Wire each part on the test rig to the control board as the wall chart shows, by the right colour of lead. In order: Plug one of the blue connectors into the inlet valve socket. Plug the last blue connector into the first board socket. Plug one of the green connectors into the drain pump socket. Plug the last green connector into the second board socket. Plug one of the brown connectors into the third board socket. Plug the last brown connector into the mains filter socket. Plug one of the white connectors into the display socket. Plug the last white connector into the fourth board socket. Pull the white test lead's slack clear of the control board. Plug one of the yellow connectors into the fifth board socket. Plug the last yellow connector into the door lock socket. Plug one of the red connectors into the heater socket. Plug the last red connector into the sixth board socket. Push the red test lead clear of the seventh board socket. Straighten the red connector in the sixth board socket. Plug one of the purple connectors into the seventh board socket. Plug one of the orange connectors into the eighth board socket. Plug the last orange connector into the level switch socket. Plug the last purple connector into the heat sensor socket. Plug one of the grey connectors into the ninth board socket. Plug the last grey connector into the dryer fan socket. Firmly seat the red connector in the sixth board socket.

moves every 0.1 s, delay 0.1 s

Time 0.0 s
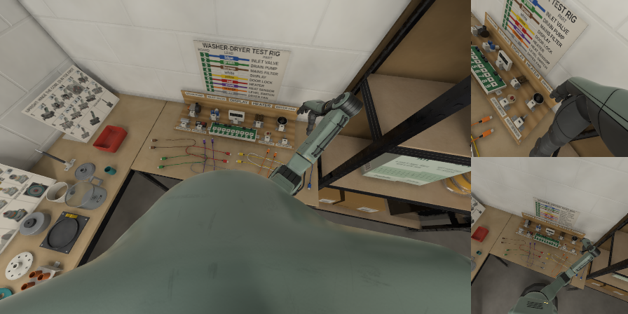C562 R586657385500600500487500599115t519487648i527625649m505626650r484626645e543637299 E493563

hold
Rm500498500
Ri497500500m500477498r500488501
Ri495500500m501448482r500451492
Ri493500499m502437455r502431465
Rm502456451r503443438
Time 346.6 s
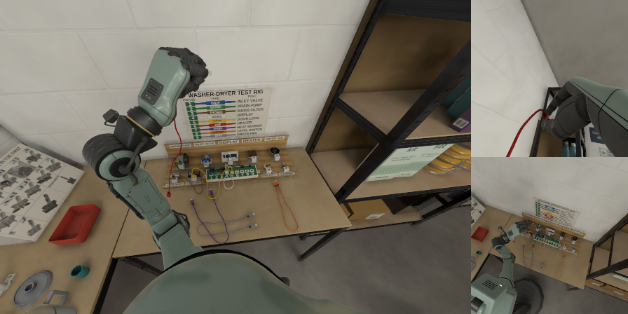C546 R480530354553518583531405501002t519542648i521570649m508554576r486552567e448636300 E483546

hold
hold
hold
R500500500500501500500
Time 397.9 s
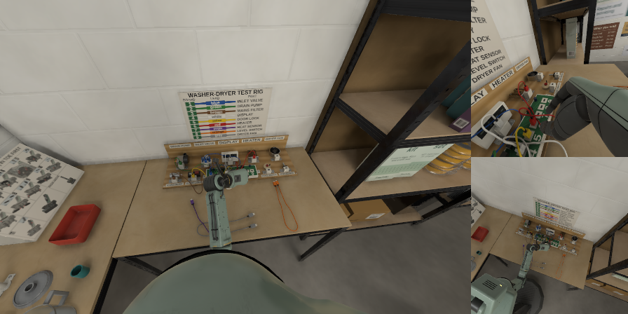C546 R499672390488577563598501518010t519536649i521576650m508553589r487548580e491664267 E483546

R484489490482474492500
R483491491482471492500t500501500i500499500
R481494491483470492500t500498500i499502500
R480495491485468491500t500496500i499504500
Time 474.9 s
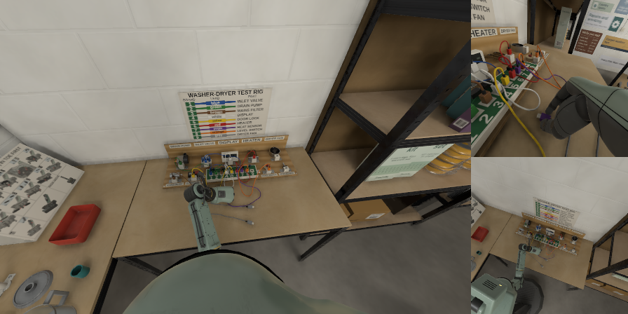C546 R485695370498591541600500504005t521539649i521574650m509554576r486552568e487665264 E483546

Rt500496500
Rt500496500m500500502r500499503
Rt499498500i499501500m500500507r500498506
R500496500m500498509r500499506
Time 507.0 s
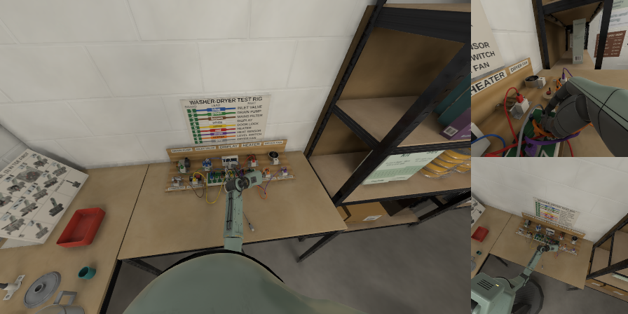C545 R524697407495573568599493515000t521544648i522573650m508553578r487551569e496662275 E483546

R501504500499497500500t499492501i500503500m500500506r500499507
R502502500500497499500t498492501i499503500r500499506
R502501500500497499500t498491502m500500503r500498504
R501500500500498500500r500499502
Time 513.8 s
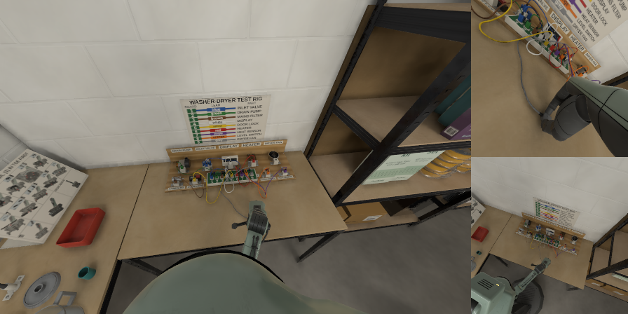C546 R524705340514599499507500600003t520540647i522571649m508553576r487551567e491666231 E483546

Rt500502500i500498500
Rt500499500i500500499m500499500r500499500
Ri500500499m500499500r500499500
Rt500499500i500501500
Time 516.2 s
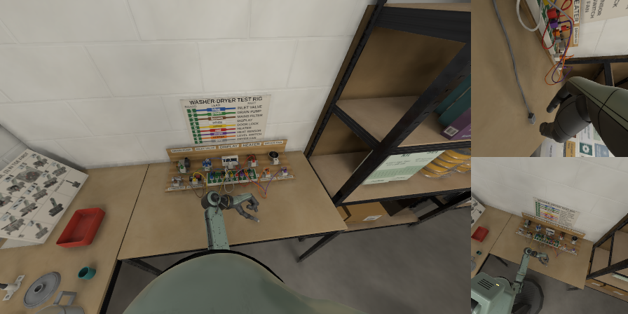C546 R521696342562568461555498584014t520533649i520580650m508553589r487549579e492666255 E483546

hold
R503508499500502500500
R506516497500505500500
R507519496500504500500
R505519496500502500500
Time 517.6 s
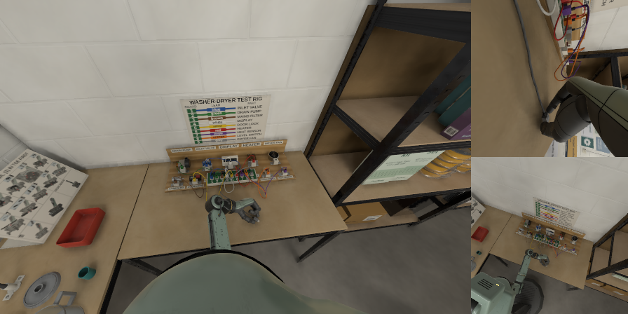C546 R524706340560568458559498581003t520541647i521573649m508553587r487549578e493667254 E483546

Rt502519494i503481493m500500496r500500496
Rt502517494m500500496r500500497
Rt502518494i503481493m500500496r500500497
Rt502516495i503483495m500500496r500501497
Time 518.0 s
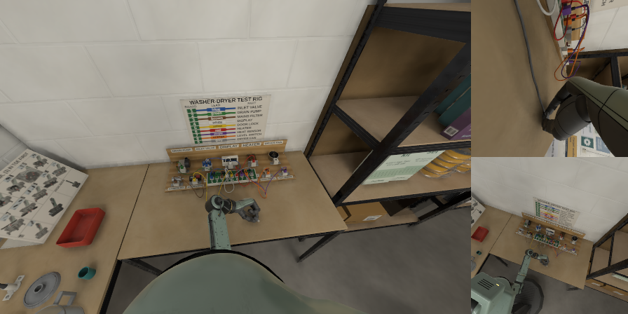C546 R524706340560568458559498581000t520543647i521572648m508552582r487549573e493667254 E483546

Rt502518493i503481493m500500496r500501497
Rm500500496r500501497
Rt503520493i504479492r500501497
R502493500m500501498
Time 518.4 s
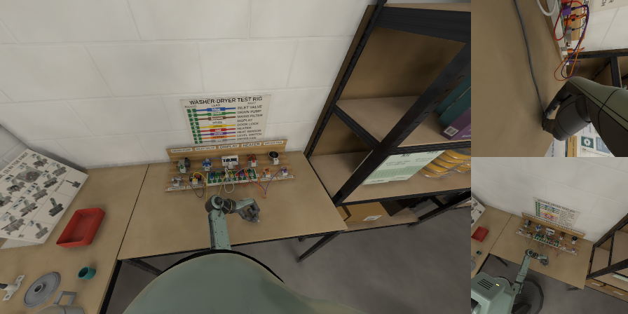C546 R524706340560568458559498581000t519543647i521571649m509552578r487550569e493667254 E483546

R505480500r499501498
R514467501501501501500t502514496i501486495m500501498r499501499
R525457502504502502500t502511497i501489497
R535453504507504504500t502513496i501487496
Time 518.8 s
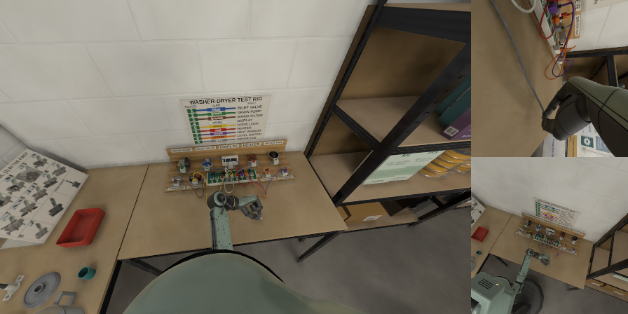C546 R531693341558571459560497580002t519542647i522572649m509554575r486551567e494667254 E483546

R541454506511505506500t503516495i503484495
R544457510514507507500t503519494i503481493
R545459513516508508500t503521493i503479492
R545461518517508509500
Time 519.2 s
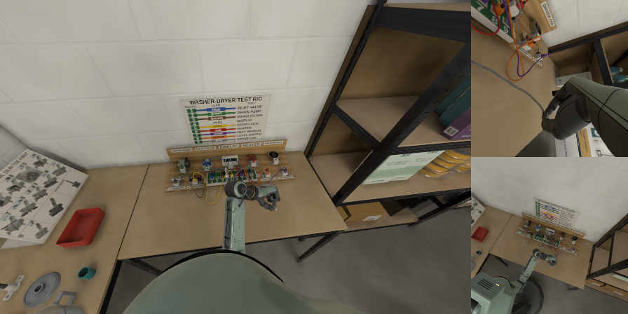C546 R549674345545584470569489572001t519542648i521571649m509554575r486551567e497665262 E483546

R545464523519509510500t504522492i504478491
R544469529522510512500
R541474536524511513500
R535481543525512513500
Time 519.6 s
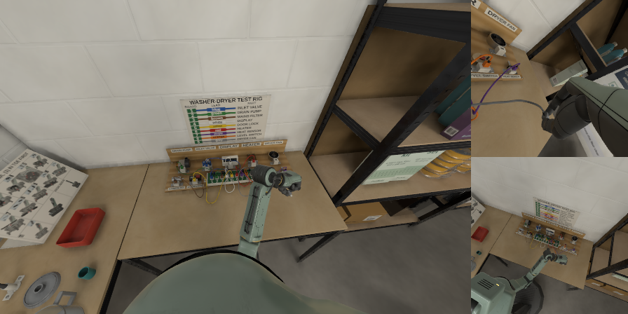C546 R567661359524597493581483556001t519542648i521571649m509554575r486551567e507661277 E483546

R528489548525512513500
R520498552525512514500
R513505555525512513500
R506513556524511512500
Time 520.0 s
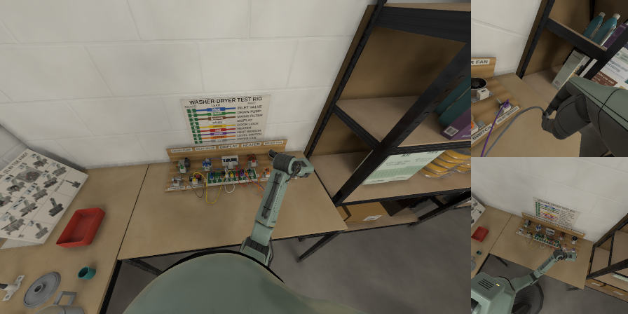C546 R576659383505596526593486534001t519542648i521571649m509554575r486551567e516655288 E483546

R500520555522510511500
R495526554520509510500
R491530552519508510500
R488534548517508509500
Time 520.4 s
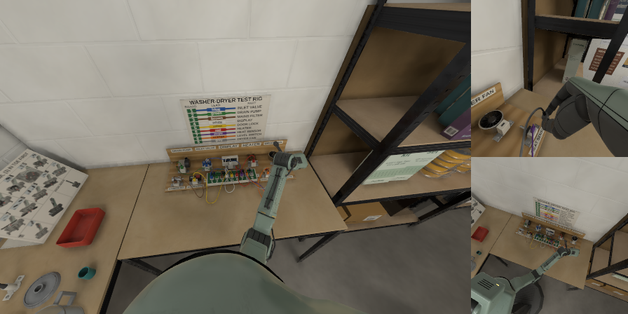C546 R575668408496585553598494517001t519542648i521571649m509554575r486551567e517652293 E483546

R487536544515507507500
R487534537512505505500
R490527527507503503500
R492520518503501502500
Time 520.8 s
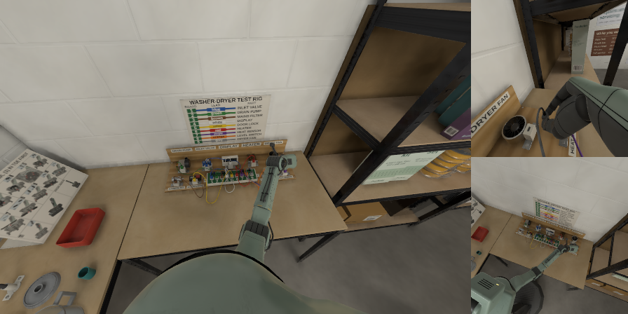C546 R572681424494574567600501509001t519542648i521571649m509554575r486551567e516648299 E483546

R495515511
R496511505
Rt502519493i503481493
R498501501t502512496i502488496
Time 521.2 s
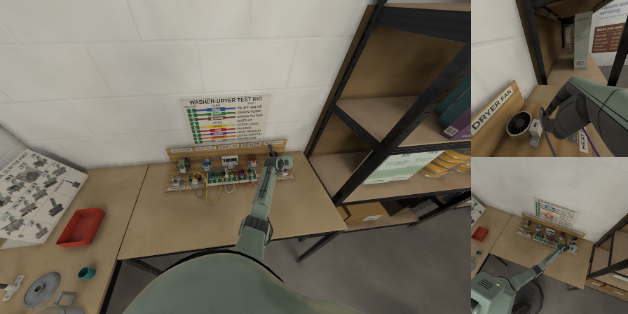C546 R570685427493574567600501509001t519542648i521571649m509554575r486551567e516646302 E483546

Rt501508498i501491498
hold
Rt502509498
Ri502489497
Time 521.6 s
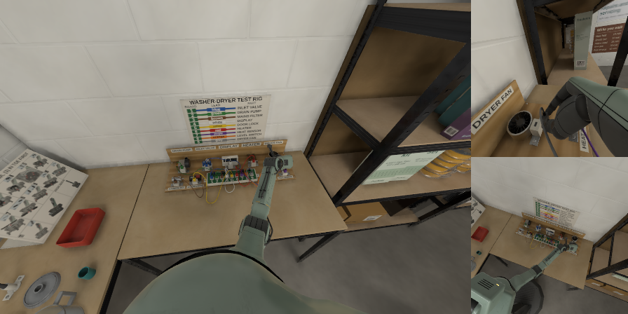C546 R570685428493574567600501509002t519541648i521571650m509554575r486551567e515646302 E483546

hold
Rt502511497
hold
R500500503501501500500
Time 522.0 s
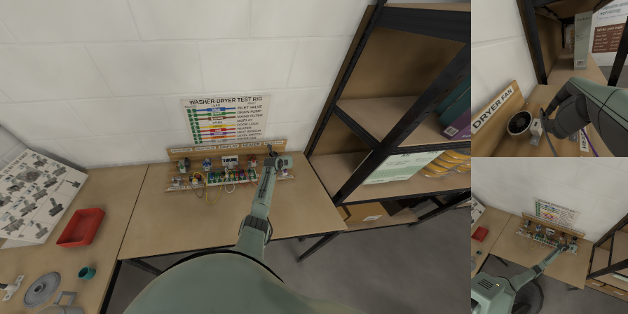C546 R570685428493574567600501509002t519541648i522571650m509554575r486551567e515646302 E483546

R499500509501502500500
R498502515501503500500
R497505518502505501500
R498506516502505501500t502513496i502488496
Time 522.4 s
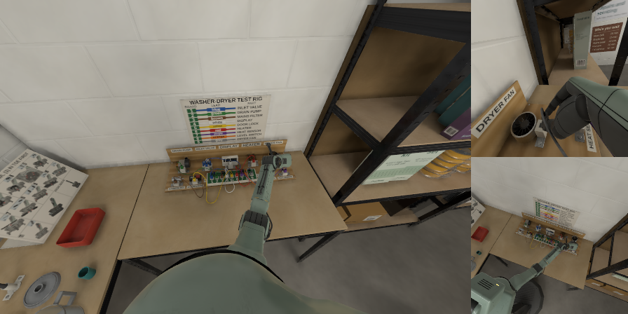C546 R569686433496572569600502504002t519541648i522571650m509554575r486551567e515642308 E483546

R498507511501504500500t502515496i502485495
R498508505t502513496i502487496
R499507501t502511497i501489497
R500505500
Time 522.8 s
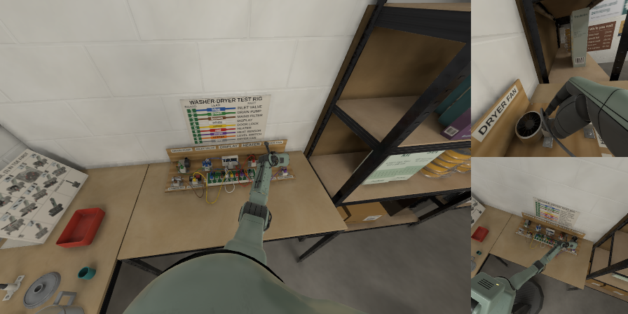C546 R569690436498571570600502500002t519542648i522571650m509554575r486551567e515639312 E483546

R500504500
R500504500t502512497i502488496
R501505500
R500505500t502513496i502487495
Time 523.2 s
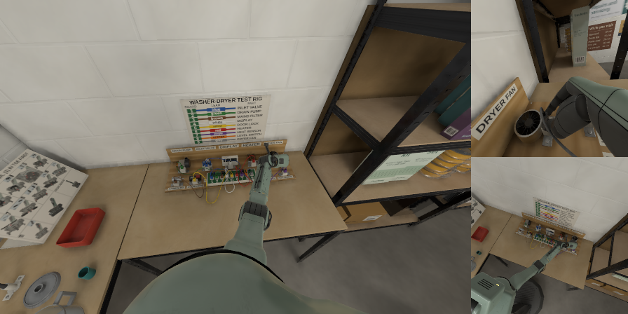C546 R569691437498571570600502500002t519541649i522571650m509554575r486551567e515638312 E483546

R500505500t502516495i502485495
R500505500t502519494i503482494
R500505500t502521493i503480493
Rt503523492i504478491
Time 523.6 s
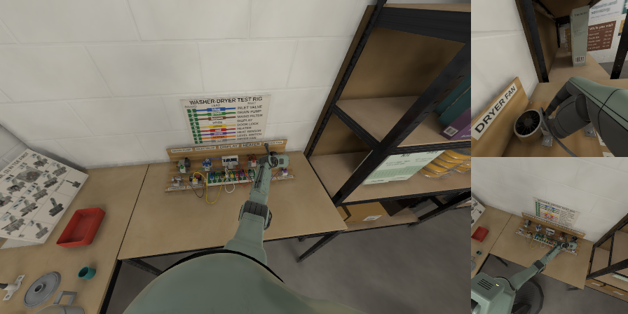C545 R569692437498571570600502500001t519542648i522571650m509554575r486551567e515638313 E483546

Rt503525491i504475490
hold
hold
R500505500500497500500
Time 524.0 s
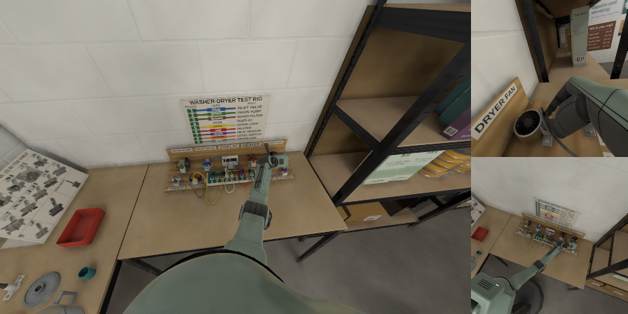C545 R569692437498571570600502500001t519542648i521570650m509554575r486551567e515638313 E483546

R501505500500494499500
R501506500
R500508500
R499509500
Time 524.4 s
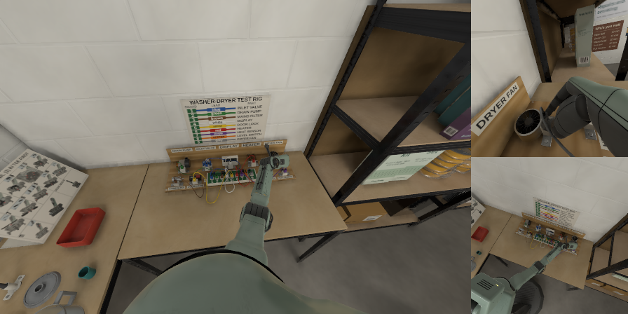C545 R569692437495570571600501506001t519542649i521570650m509554575r486551567e516639312 E483546

R499511500
R499513501
R499514501
R499514501
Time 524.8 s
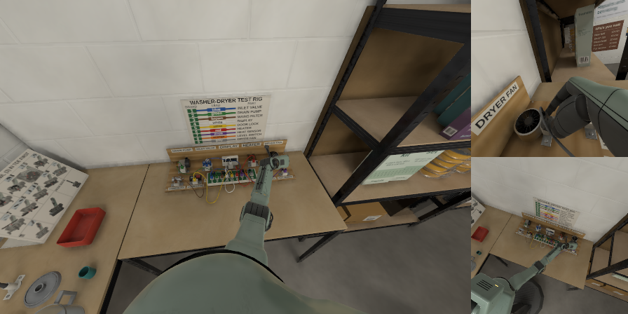C545 R569693438496570571600501506001t520542649i521570650m509554575r486551567e517638313 E483546

R499512501
hold
R499511500
R499507500
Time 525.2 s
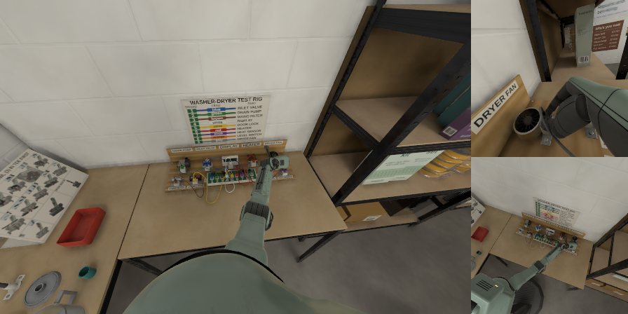C545 R569693438496570571600500506001t520542649i521570650m509554575r486551567e517638313 E483546

R499503500
R499501500
R499499500
hold
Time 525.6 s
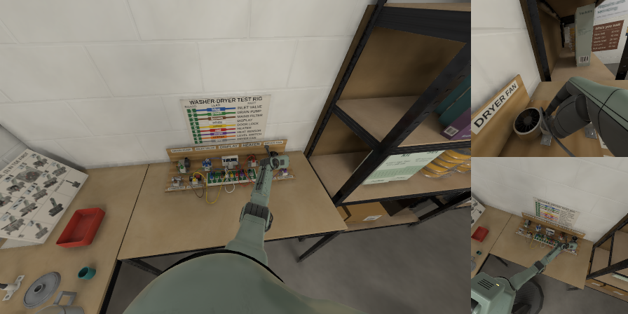C546 R569693437495571570600501505001t519542649i521571650m509554575r486551567e516639311 E483546

Rt503523492i504478491
Rt502515495i503485495m500501500
Rt501512496i502488496
hold
hold
Rt501512497
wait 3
R499502500
R499505500m500500501
Rt501509497i501491497m500498503r501499503
